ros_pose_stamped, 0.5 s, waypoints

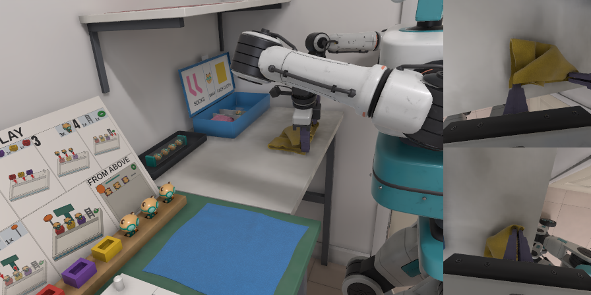R 358 -342 52, 0 9 -100, -100 -1 -1, 4. L 342 -180 17, 3 -31 -95, 10 -95 31, 0. Base. Camera 110 786 459, 44 -80 -40, -89 -45 -8
right_pose: {position: {x: 0.3577, y: -0.3419, z: 0.0516}, orientation: {x: -0.708, y: 0.704, z: 0.030, w: 0.034}}
right_gripper: {position: 0.0039}
left_pose: {position: {x: 0.3420, y: -0.1803, z: 0.0175}, orientation: {x: 0.986, y: 0.052, z: 0.009, w: 0.157}}
left_gripper: {position: 0.0000}
base: {forward: 0.0000, left: 0.0000, turn_left: 0.000}

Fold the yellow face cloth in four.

right_pose: {position: {x: 0.3582, y: -0.3281, z: 0.0561}, orientation: {x: -0.709, y: 0.704, z: 0.030, w: 0.033}}
right_gripper: {position: 0.0000}
left_pose: {position: {x: 0.3512, y: -0.1245, z: 0.0156}, orientation: {x: 0.993, y: 0.053, z: 0.007, w: 0.108}}
base: {forward: 0.0000, left: 0.0001, turn_left: 0.000}
